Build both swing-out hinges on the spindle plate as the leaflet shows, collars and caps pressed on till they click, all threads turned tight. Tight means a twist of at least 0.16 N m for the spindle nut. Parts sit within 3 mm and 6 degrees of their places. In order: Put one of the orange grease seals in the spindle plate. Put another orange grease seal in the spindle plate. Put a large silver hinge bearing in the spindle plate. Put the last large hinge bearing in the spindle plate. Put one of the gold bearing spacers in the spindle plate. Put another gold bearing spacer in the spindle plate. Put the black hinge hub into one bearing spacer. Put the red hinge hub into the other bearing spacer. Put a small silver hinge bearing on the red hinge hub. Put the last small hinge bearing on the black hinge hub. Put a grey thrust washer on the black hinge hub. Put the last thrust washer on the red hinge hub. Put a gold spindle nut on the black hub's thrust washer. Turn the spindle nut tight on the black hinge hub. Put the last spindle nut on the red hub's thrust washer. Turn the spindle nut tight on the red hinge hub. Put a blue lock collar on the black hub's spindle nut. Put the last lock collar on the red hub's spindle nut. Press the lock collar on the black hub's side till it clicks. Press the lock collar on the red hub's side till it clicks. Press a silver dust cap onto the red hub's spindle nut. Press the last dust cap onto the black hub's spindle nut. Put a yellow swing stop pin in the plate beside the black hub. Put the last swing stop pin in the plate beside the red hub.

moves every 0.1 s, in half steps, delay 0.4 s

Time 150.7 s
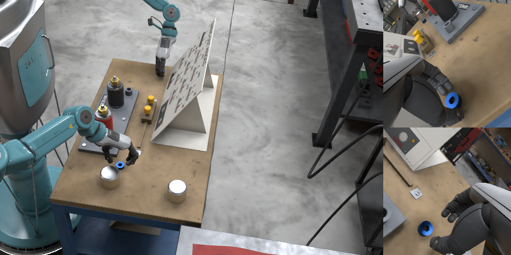C545 R461768479500600500600500506040t515519625i521574626m504574625e391709420 L490777606500600500515500599031t515476625i521430626m505430625e438700653

Lt500501500i500500499m500505500
Li500500499m500505500
Lt500497499i500504499m499500500
Lt500492498i500506499
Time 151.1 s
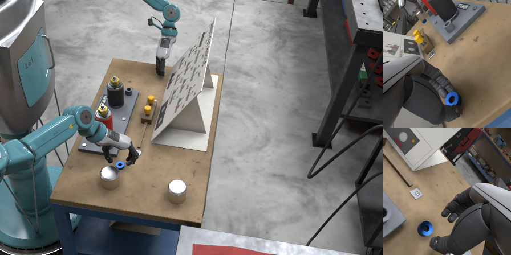C545 R461768479500600500600500506040t515519625i521574626m504574625e391709420 L490777606500600500515500599023t515473625i521435626m505435625e438700653

Lt501488498i500508499m500500499
Lt501487497i499509498m500503499
L498488498500498502500
L492466492500496500500e494476512
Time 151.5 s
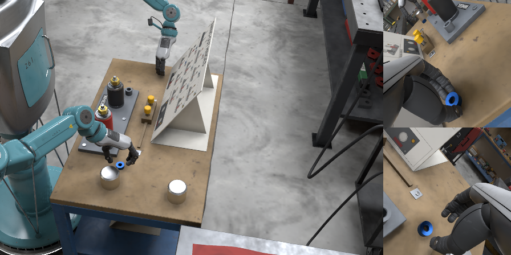C545 R461768479500600500600500506040t515519625i521574626m504574625e391709420 L490777606500600500515500599022t515473624i521436626m504437625e438700653

L480448472500490500500i500510497e486462522
L463442445500482500500e480458528
L447442429500478500500e478460528
L443442421498474500500e478460524
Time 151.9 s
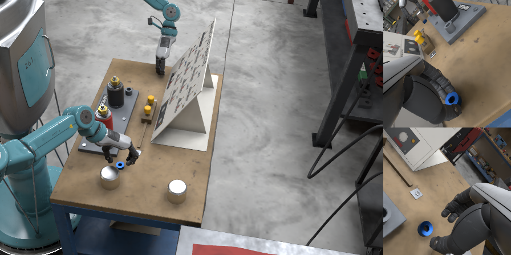C545 R461768479500600500600500506040t515519625i521574626m504574625e391709420 L489774606500600500514500599020t515472624i521436626m504437625e437698654

L441442421498474500500
L441442421498474502500
L441442421500472502500
L441442419500472502500
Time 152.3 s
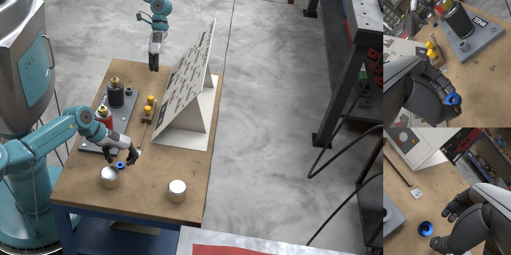C545 R461768479500600500600500506040t515519625i521574626m504574625e391709420 L480762593500600501499499600020t515472624i522436626m504438625e432689660

L441444419498472500500e514440472
L441444419498472500500e521440462
L441444421498474502500e523446458
L441446421498474502500
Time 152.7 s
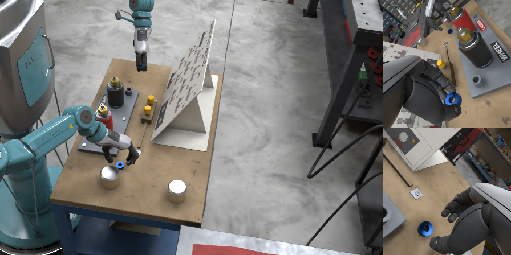C545 R461768479500600500600500506040t515519625i521574626m504574625e391709420 L468750576500600501480499598020t515472624i522436626m504438625e432680659

L453468435500478502500t503489497
L469504455500484502500
L484522478498490502500
L494516492
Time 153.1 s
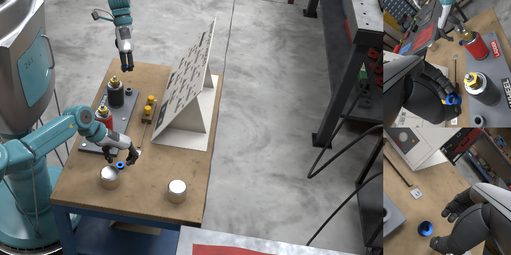C545 R461768479500600500600500506040t515519625i521574626m504574625e391709420 L455738559500600500462500592020t515472624i522436626m504438625e437668650

hold
hold
hold
R500514508 L500510500
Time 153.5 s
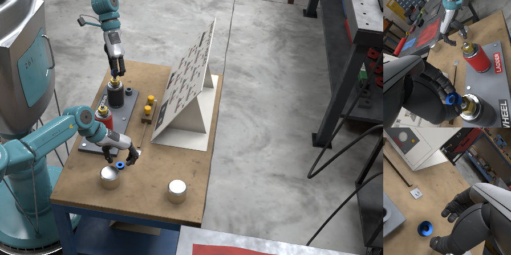C545 R461768479500600500600500506040t515519625i521574626m504574625e391709420 L451740553499600500454500589020t516472624i522436626m504438625e441668644

R500528516 L498520500
R500536516502502502500 L498524500
R500536512 L500520500
R500528508500500500500
R498520502 L500504500
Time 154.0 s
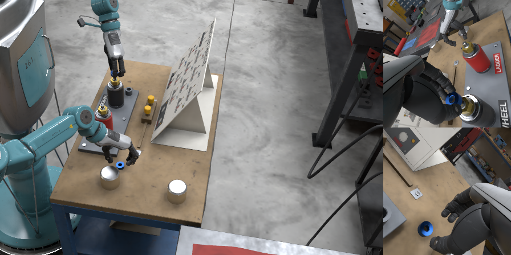C545 R461770480500600500600500506040t515519625i521574626m504574625e392710421 L451741553499600500455500589020t516472624i522436626m504438625e442670644

hold
R500504500
hold
hold
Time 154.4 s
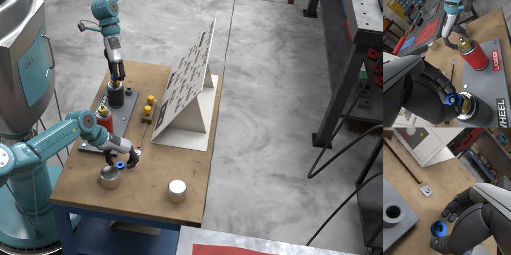C545 R461777482499600500600501505040t515519625i521574626m504574625e393714423 L451744553499600500455500589020t516472624i522436626m504438625e443672644

Rt500503500i501497500m500498501 Lt501492499i499508498m500501500
Rt500506500i500494500m500496501 Lt500497500i500503500m500501500
Rm500495500 Lt500501500i500499500m500499500
Rt500505500i500494500m500494500 Li500499500
Rt500505500i500494500m500494500 L500502500502500498500t500502500i500498500m500498500
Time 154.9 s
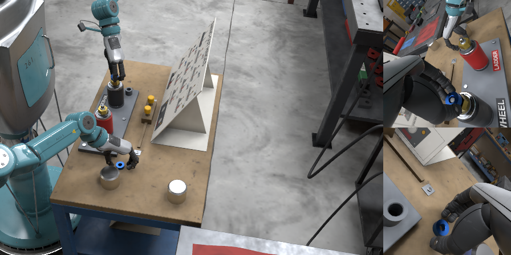C545 R461777482500600500600500505039t515519625i521573626m504574625e393714423 L451744553499600500455500589020t516472624i522436626m504438625e443672644

Ri500494500m500495500 Lt500502500i500498500m500497500
Rt500505500i500493500m500494500 L500500500500500500500t500506500i500493500m500493500
Rt500499500i500498500m500494500 Li500493499m500492500
Rt500502500i500496499m500499500 L500500500t500503500i499495499
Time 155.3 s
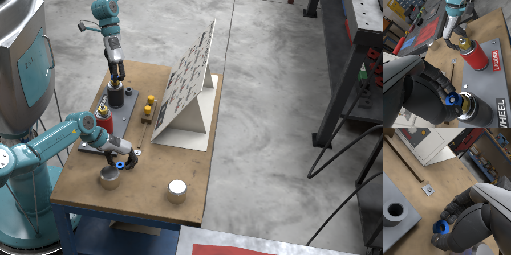C545 R461777482500600500600500505027t515526625i521568626m504568626e393714423 L451745553499600500454500589023t515474625i522435626m504437625e443672644

Rt500507498i500494498m500499499
Rt501512497i500493498
Rt501514496i500492497m500497498
R500498500t501512497 L500496500
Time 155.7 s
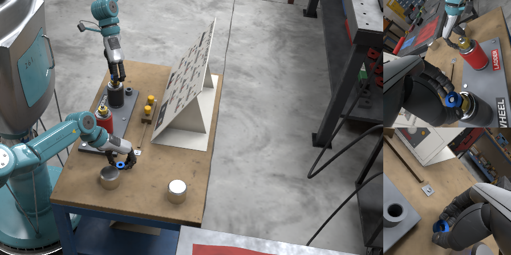C545 R461777482500600500600500505022t515526625i521564626m504563626e393714423 L451745553500600500455500589035t515479625i522428626m504430625e443672644

R498478500500496500500 L498484502
R498452504500492500500t501508498i499494498m500498499e500470490 L494472508
R496424512500486500500i499494499 L486478520
R490408524500480500500 L480492530
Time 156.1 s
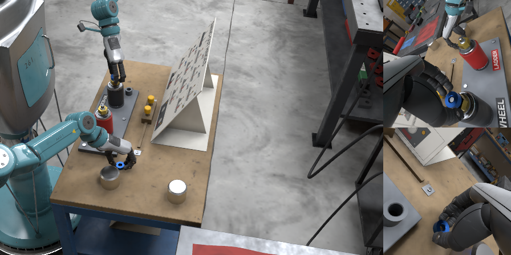C545 R461777482500600500600500505020t515528624i522563626m504563625e393714423 L450745553500600500454500589036t515479625i521427625m504428625e443672644

R481408542500476500500 L484510524e486502520
R473416556500476500500t502509498i499493498e522468502 L492520512e498508506
R469428564500474500500t502510498i499492498m501497499 L500524502
R469436570500470500500t502511497i499491497 L500528502m501499500
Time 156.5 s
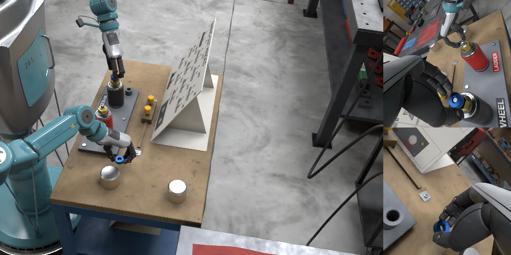C545 R460766484500600500599500513020t515528624i521564626m504564625e393707421 L448741556500600500455500589036t515479625i521427625m504428625e439670648

R467446571500466502500t501510498i500492498
R469448572500464502500t501508498i500494498
R469452572500464500500 L498524504i500498502m501497502
R469460568500468500500m500498499 Li500497502
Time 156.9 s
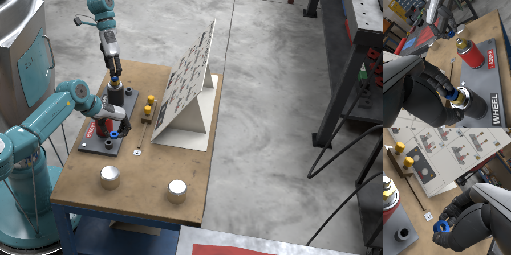C545 R454749495501600500595499531020t515528624i521563626m504564625e399701422 L447742557501600499455502589035t515479625i521429625m504429624e439671649

R477490550500474500500 Lm500496503
R490518530500482500500
R496522512502490502500 L498526504i500496502m500495503
hold
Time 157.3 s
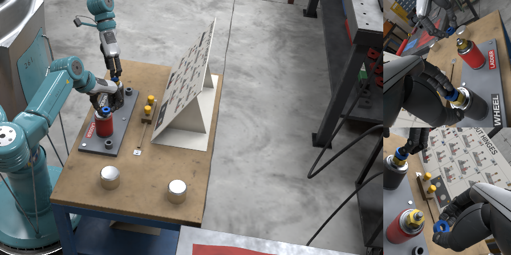C545 R447738511501600500584500554021t515528624i521563626m505563625e408698428 L447743557502600497455503589034t515479625i521430625m504430624e439672650

Li500495502
Li500494501m500494502
Lm500493502
hold
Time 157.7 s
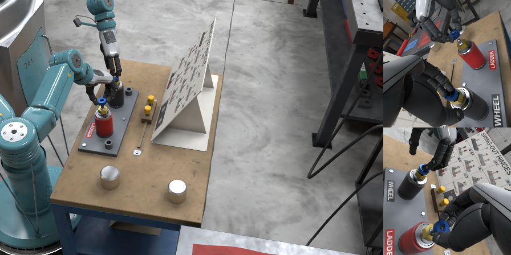C545 R444740516500600500578500563021t515528624i521563626m504564625e409699429 L447742557502600497455503589034t515479625i521430625m504430625e439672650

Li501494501m500493502
R506502498 Li501493501m500493502
hold
Rt502509498 Lm500492503
Li501493501
hold
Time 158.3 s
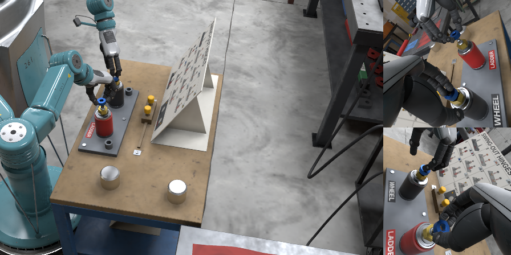C545 R444740516500600500578500563021t515528624i521563626m504564625e409699429 L447742558502600497455504589035t515479625i521429625m504429625e439672650

hold
R502512500 L500508500i501493501m500492503
R502522500 L504492496
R500524500e498504500 L514490478i501494501
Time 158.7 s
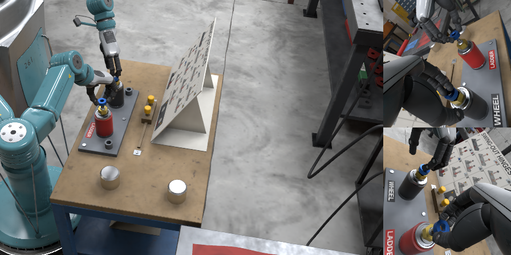C545 R445740516500600500578500563021t515528624i521563626m504564625e409700429 L447742558502600497455503589035t515479625i521429625m504429625e439672650

R500518500e498504500 L523498464i500502500
R500512500e498506500 L518514474i499505499m500504498
Re500502500 L508526490i499505499m500506498
L502520500m500506498
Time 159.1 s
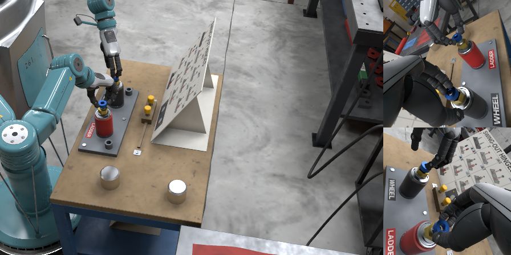C545 R445743516500600501578500563021t516528624i521563626m504563625e409701429 L448741556500600499454501589042t515479625i522422626m504421628e440670648

Rt502510497i499493498 L500508500
Rt502512497i499492498m500497500 Li500501500
Rt501509498i499494499m500498500
Rt501508498
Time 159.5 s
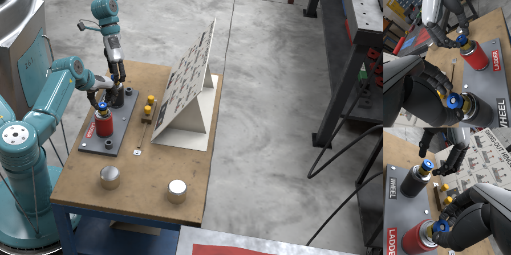C545 R445744516500600500578500563021t516528624i521564626m504563625e409701429 L450745553500600500455500589037t515479625i521427625m504426626e443671643

Rt500504499i500497499m500499499 Lt500495500i500505500m500505500
Rt500501500i500500499m500500499
Rt500499500i500501500m500501500 Lt500495500i500505500m500505500
Rt500499500i500502500m500502500 Lt500495500i500505500m500505500
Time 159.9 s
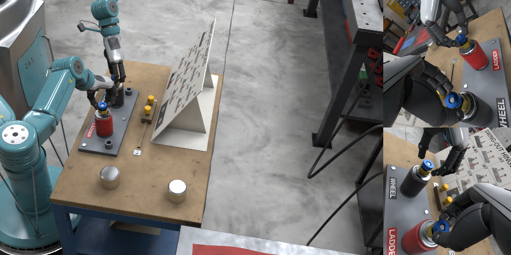C545 R445744516500600501578500563020t516528624i521564626m504563625e409701429 L451745553500600500454500589036t515479625i521428625m504428625e443671643

Rt500498500i500502500m500503500 Lt500495500i500505500m500505500
Rt500497500i500503500m500503500 Lt500500499i500505500m500505500
Rt500494500i500507500m500507500 Li500501500m500505500
Rt500496500i500506500 Lt500495499i500503499m500501499
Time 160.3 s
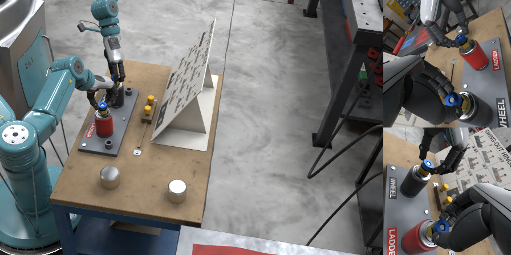C545 R445745516500600500578500563024t516526624i521566626m504564625e409701429 L451745553500600500454500589025t515474625i521434625m504434625e443671643

Rt499498500 Lt501486498i500507498m500502499
Lt501482496i499509497m500503498
R498492498 L500498500t501484496i499509497
R496476496 L500494500i499510497m500505498
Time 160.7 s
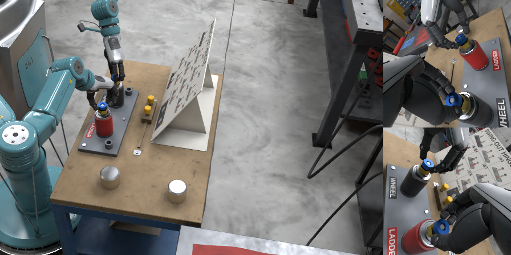C545 R445745516500600500578500563034t516522624i521572626m504571625e409701429 L451745553500600500454500589022t515474624i521436626m504438626e443671643

R488472490 L500492500
R474484482 Lt502483495i500512497
R470502482i500499500 L500494498t502481494i500513496m500506498
R482516488 L500494498t502480493i499515495
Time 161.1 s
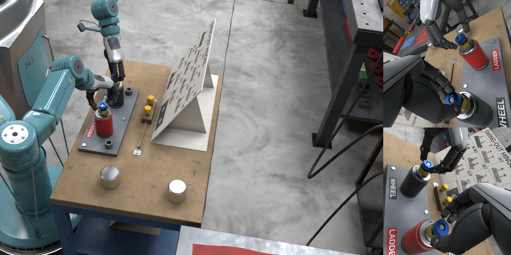C545 R444743516500600501578500563036t515521624i521573626m504572625e409700429 L450744553500600500455500589020t515471625i521436625m504437625e443671644

R494524496
R498526498498500500500
R496530496i500501500m500501501
R496528496i500502500
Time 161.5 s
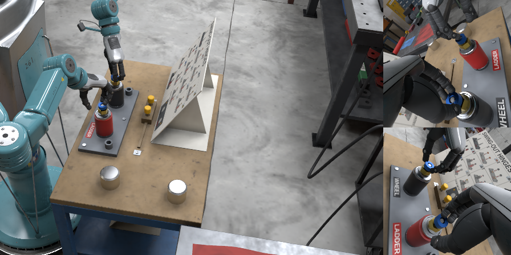C545 R440742513500600501578499563036t515521624i521572626m504572625e404700425 L451744553500600500454500589019t515471624i522436626m504438625e443671644

Rm500502502
Rm500503502
Ri500503501
R496522496i500504502m500504503 Lt502485496i500511497m501504498
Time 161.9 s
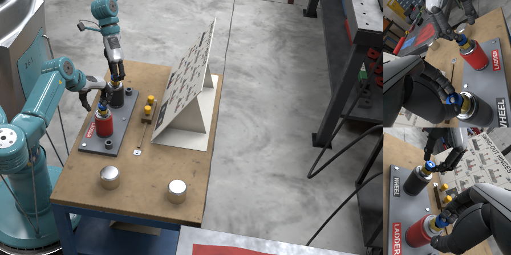C545 R440742513503600502577497563034t515521624i521571624m504571624e404701425 L450744553500600500454500589019t515471624i521436626m503438625e443671644

R498506496m500505503 L500494498500498500500t501495499i500504499m500502499
R502492500i500504502 Lt500501500i500499500m500499500
R520492514 Lt500501500i499499500m500499500
R534498525i500501500m500502500 L500498500t500501500i500497500m500498500
R526514518i500498499m500498499 Lt500501500i500497500m500497500
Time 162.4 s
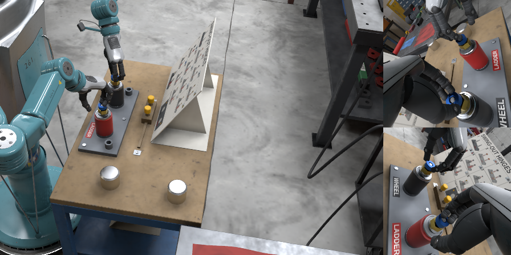C545 R440742513503600502577497563035t515521624i521571625m504571625e404700425 L450744553500600500454500589019t515471624i521436626m504438625e443671644

R510524506 L502500502t500505500i500494500m500493500
R502520500m500498499 L506482508500498500500t501507500i500493500m500491500
L514464518500494500500t501505500i500495500
L533466545500484500500e465478539
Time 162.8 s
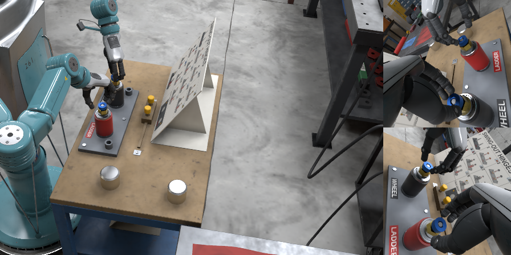C545 R444742516500600500578500563038t515521624i521574626m504575627e409701429 L450743553500600500454500589023t514473625i521434626m504436625e443671643

L555480571500476500500
L565488585500470500500
L567488587502470500500
L567486585502470500500
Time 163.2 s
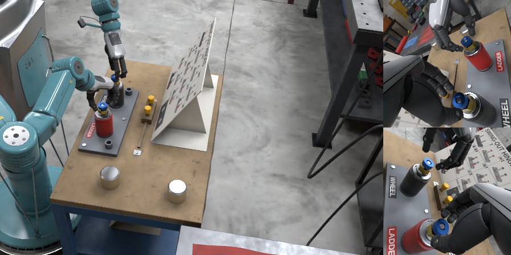C545 R445745516500600500578500563036t515521624i521572625m504572625e409702429 L453739556500600500451500587037t515479625i521427626m504427625e439668648

L567486585500468500500
L565488583500470500500
L561490579502472500500
L547492561502478500500
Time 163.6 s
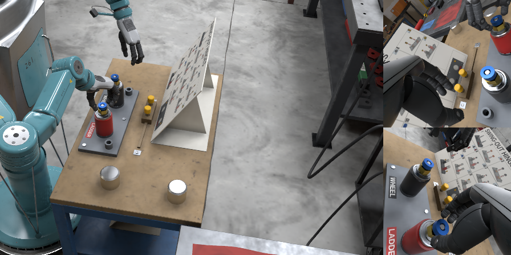C545 R445745516500600500578500563036t515521624i521572625m504572625e409702429 L466735573500600500434500575038t515479625i521427626m504427625e428671660

L533494541502484500500
L518496520
hold
hold
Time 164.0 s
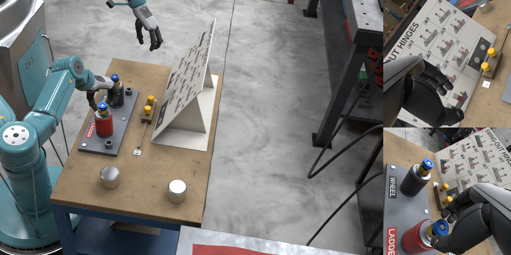C545 R445745516500600500578500563036t515521624i521572625m504572625e409702429 L479733590500600500420500560038t515479625i521427626m504427625e422674666

hold
hold
hold
R498500502
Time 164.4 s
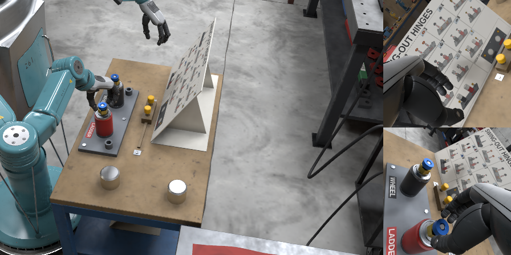C545 R445745516500600500578500563036t515521624i521572625m504572625e409702429 L482732594500600500417499556038t515479625i521427626m504427625e422674667

hold
R498500500
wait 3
Rt500505500i500495500m500495500
hold
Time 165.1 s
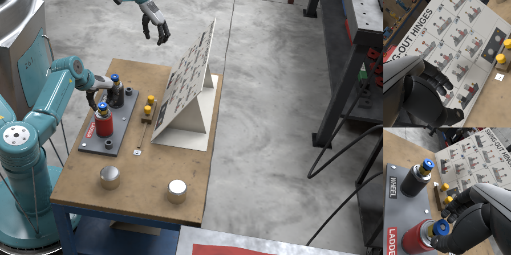C545 R444745516500600500578500563036t515521624i521572625m504572625e409702429 L482732594500600501417499556038t515479625i521427626m504427625e422674667

Rt500505500i500495500m500495500
Rt500505500i500495500m500495500
Rt500504500i500495500m500495500
Rt500499500i500495500m500495500
Rt500501500i500499500m500499500
Rt501509498i500495499m500498499
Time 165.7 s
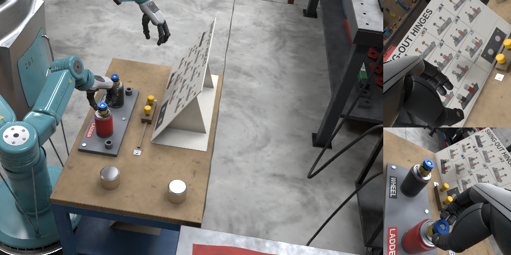C545 R444745516500600500578500563026t515527624i521567625m504567625e409702429 L482732594500600501417499556038t515479625i521427626m504427625e422674667

Rt501517495i499491497m500496498
Rt502521493i499487495m500494497
R500498500
R500494500t501517495i500488496m500494498
R500492500t500513496i500490497m500495498
Rt500515496i500488497m501494498
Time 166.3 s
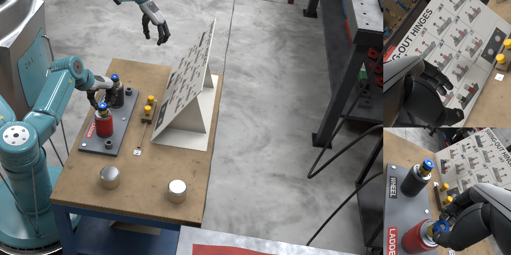C545 R444745516500600500578500563019t516530624i521564625m504563625e409702429 L482732594500600501417499556038t515479625i521427626m504427625e422674667

Rt500517495i499487496
Rt501519494i499486496m501493498
Rm500493497
Rt500515496i499489497m500495498
Rt500505499i500497499m500498499
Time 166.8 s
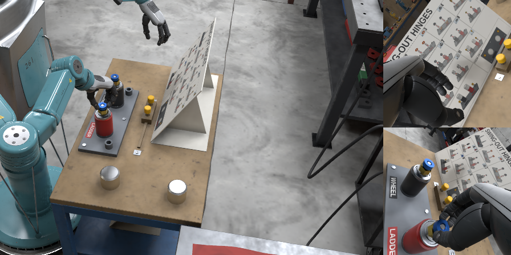C545 R444745516500600500578500563019t516529624i522564626m504563625e409702429 L482732594500600501417499556038t515479625i521427626m504427625e422674667

R500494500500502500500t500499500i500501500m500501500
Rt500499500i500502500m500502500
Rt500499500i500502500m500502500
Rt500498500i500502500m500503500
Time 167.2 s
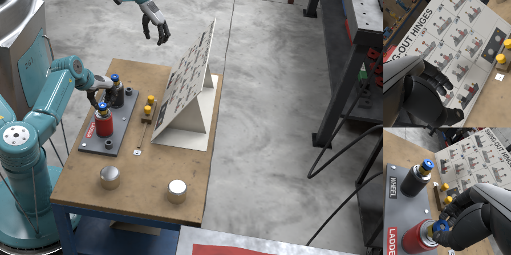C545 R444744516500600500578500563020t516529625i522564626m504563625e409702429 L482732594500600501417499556038t515479625i521427626m504427625e422674667

R500498500t500495500i500505500m500506500
R504484494t500490500i500510500m500511500
R514472486t500486500i499514500m500515500
R537482463500506500500t499483500i499517500m500517500
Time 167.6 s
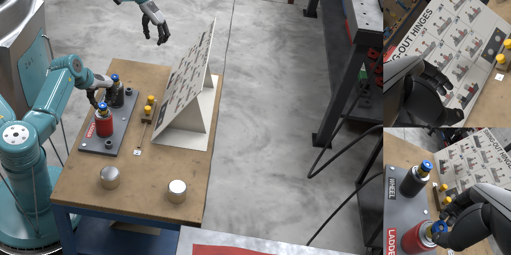C545 R444744516500600500578500562025t516527625i522567626m504566626e409702429 L482732594500600501417499556038t515479625i521427626m504427625e422674667

R557504441500510500500t499485500i500515500m500515500e470488476
R569518429500514500500i500509499 L500500500
R573518427500514500500
R573518427500514500500
